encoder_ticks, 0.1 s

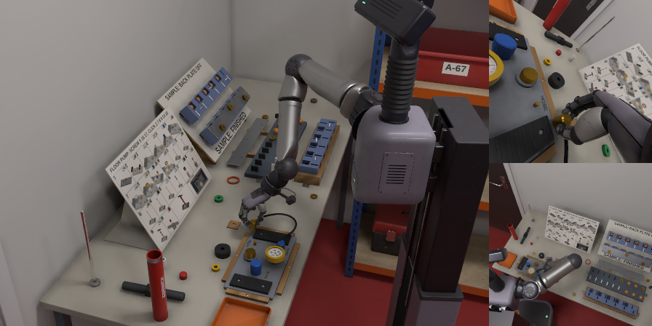R joints 108 51 18 129 -1 45 -63, 380 -168 58, 1 -1 -100, 98 21 1, 15, tips 13 25 104, 20 53 106, 5 52 105, -8 36 47. Torso joints 824. Base. Camera 348 1201 1126, 4 -85 -53, -100 -4 0
3281,2632,2254,3513,2040,2557,1333,15,13,25,104,20,53,106,5,52,105,-8,36,47,824,0,0,2048

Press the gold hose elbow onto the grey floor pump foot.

3274,2595,2260,3508,1980,2496,1299,1,14,37,101,19,45,103,4,46,103,-8,36,47,824,0,0,2048
